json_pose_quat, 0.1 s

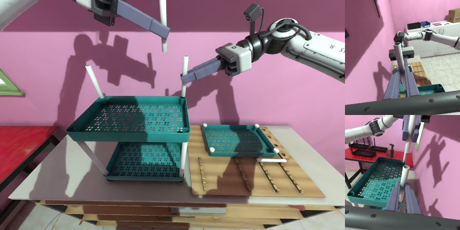R 516 -40 374, 1 91 -42, 100 -1 0, 13. L 516 22 495, -1 -91 -42, -100 1 0, 13. Base. Head 0 40. Camera 155 0 518, 77 0 -64, 0 -100 0
{"right": {"position": [0.516, -0.040, 0.374], "rotation": [0.379, -0.599, -0.594, -0.381], "gripper": 0.013}, "left": {"position": [0.516, 0.022, 0.495], "rotation": [0.385, 0.592, -0.598, 0.379], "gripper": 0.013}, "base": [0.000, 0.000, 0.000], "head": [0.001, 0.691]}

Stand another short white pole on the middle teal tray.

{"right": {"position": [0.515, -0.040, 0.370], "gripper": 0.000}, "left": {"rotation": [0.384, 0.592, -0.598, 0.380], "gripper": 0.000}}
